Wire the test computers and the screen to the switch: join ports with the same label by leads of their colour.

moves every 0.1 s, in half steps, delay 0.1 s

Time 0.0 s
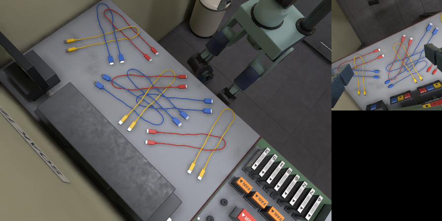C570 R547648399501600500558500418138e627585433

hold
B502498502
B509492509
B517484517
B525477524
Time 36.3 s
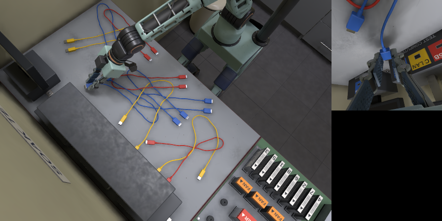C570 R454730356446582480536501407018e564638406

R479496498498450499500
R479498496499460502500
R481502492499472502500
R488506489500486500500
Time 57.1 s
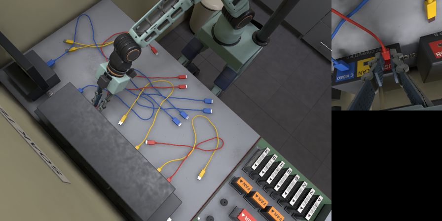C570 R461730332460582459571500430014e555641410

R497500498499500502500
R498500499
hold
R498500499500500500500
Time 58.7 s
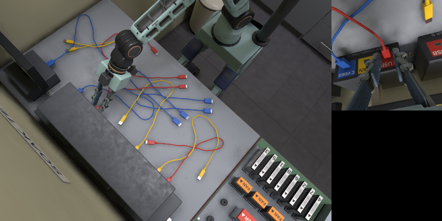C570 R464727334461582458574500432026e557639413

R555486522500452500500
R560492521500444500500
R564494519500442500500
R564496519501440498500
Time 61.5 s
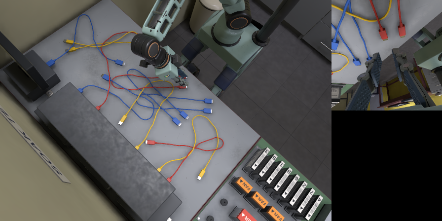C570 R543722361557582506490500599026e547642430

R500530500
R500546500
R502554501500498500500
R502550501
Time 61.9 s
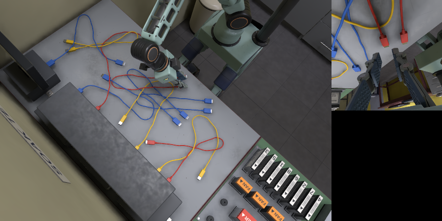C570 R543729361557582506490500599026e545643430

R500540500
R499526502
R498516499
R498506499
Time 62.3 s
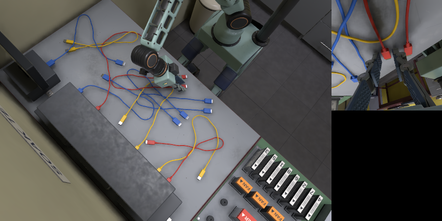C570 R543737361557582506489500599026e542646429

hold
R500504500500500500490
R500504500500500500490
R498504499500500500490
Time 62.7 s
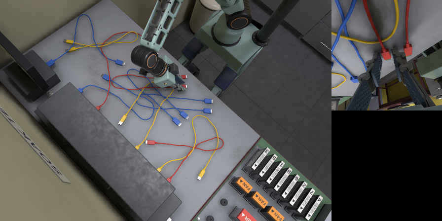C570 R543737361557582507489500599016e542647429

R500502500499500502484
hold
hold
hold
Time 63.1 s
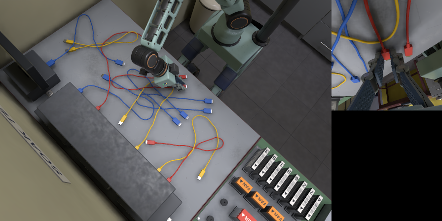C570 R543737361557582506489500599015e542646429

hold
R493492500500504500500
R484480499500508500500
R472462496500514500500
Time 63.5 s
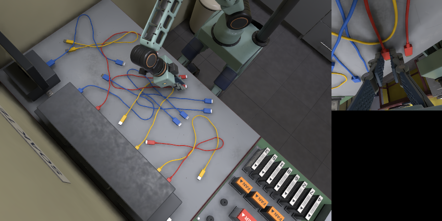C570 R542736361557582505491500600014e542646429

R465452491500520500500
R462456484500530500500
R459468478501540498500
R459484471499548497500
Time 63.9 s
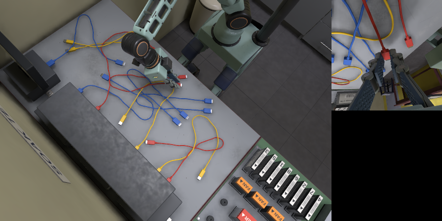C570 R534727359557582495510500600014e544645431

R460494466498556499500
R461496465498558499500
R463498466498558499500
R461498465498560499500
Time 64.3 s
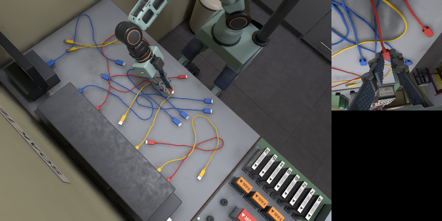C570 R526725351552581472548499587014e545643434

R460496466497560501500
R461496465497558501500
R463498466498558499500
R460498466498560499500
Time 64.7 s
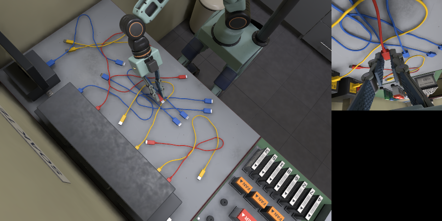C570 R517725344535580451582500558014e551639436

R460496466499560502500
R461496465499558502500
R461496465497558501500
R462498467497558501500
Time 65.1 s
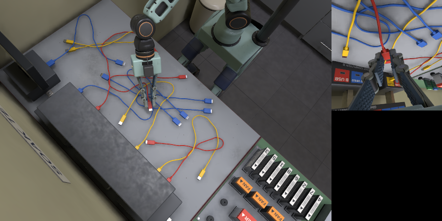C570 R508724335507580440599500511014e560633434

R462498467497560501500
R462498467499558502500
R462496467499558502500
R463496468499558502500
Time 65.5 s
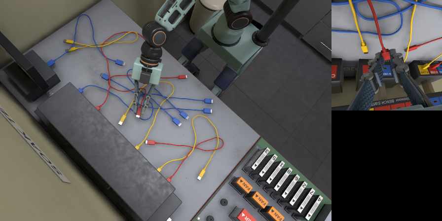C570 R499724328480579442595500468014e568630426

R465498470499556502500
R464506467499548502500
R463516466499542502500
R464526467500530500500
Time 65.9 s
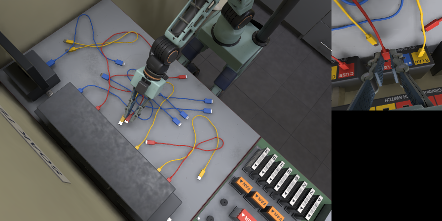C570 R492724322462578451579500438014e572630416

R469530467500516500500
R475526476
R484514487499502502500
R493504496
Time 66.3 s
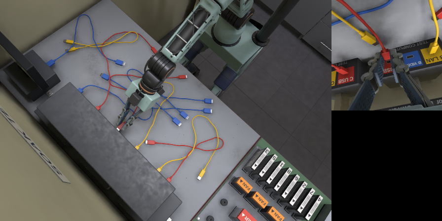C570 R486730316457578456571500430014e571635405

hold
hold
R496500495
R492500490
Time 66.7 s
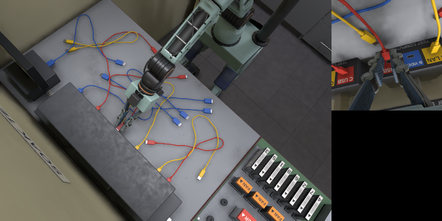C570 R485730316456578455571500430014e570636404

R491502489
R491502492
R489500491499500502500
R489500491
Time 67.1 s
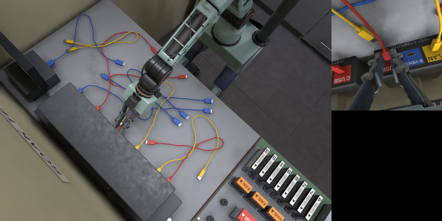C570 R483730314456578455571500430014e569637403

R487500487
R482500481495500504500
R478500478494500506500
R478500478494500506500
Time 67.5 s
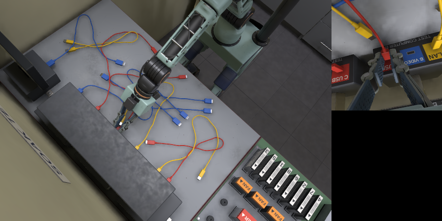C570 R482730312456578455571500430014e567638401

R478500478
hold
R484500484495500504500
R488500489
R493500493498500503500
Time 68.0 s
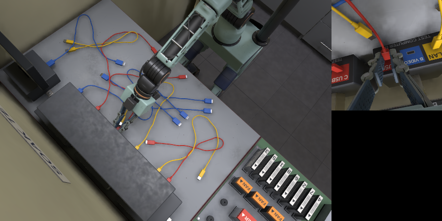C570 R482730312456578455571500430014e567638401

R495500497499500502500
R497500498
hold
hold
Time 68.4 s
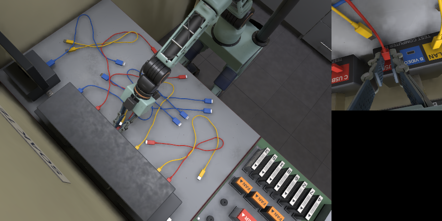C570 R482730312456578455571500430014e567638401

R500500500500500500500
hold
hold
hold
R500500500500500500511
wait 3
